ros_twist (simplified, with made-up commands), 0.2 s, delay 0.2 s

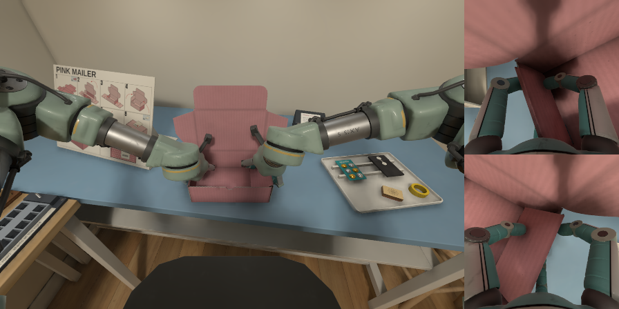R 534 -103 48, 57 0 -82, -1 -100 -1, 55, tips 0 -36 137, 30 18 137, -30 17 136. L 560 119 16, 65 4 -76, 1 -100 -4, 3, tips 0 11 131, 6 -7 131, -6 -7 131. Base. Head 0 41. Camera 107 0 478, 75 0 -66, 0 -100 0

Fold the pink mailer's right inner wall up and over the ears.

right_twist: {linear: {x: 0.000, y: 0.000, z: 0.000}, angular: {x: 0.00, y: 0.00, z: 0.00}}
right_gripper: {position: 0.054}
right_thumb: {thumb_x: 0.000, thumb_y: 0.002, thumb_z: -0.005}
right_index: {index_x: 0.000, index_y: 0.000, index_z: 0.000}
right_middle: {middle_x: 0.000, middle_y: 0.000, middle_z: 0.000}
left_twist: {linear: {x: 0.000, y: 0.000, z: 0.000}, angular: {x: 0.00, y: 0.00, z: 0.00}}
left_gripper: {position: 0.005}
left_thumb: {thumb_x: 0.000, thumb_y: 0.000, thumb_z: 0.000}
left_index: {index_x: 0.000, index_y: 0.000, index_z: 0.000}
left_middle: {middle_x: 0.000, middle_y: 0.000, middle_z: 0.000}
cmd_vel: {linear: {x: 0.000, y: 0.000}, angular: {z: 0.00}}
head: {pan: 0.00, tilt: 0.00}
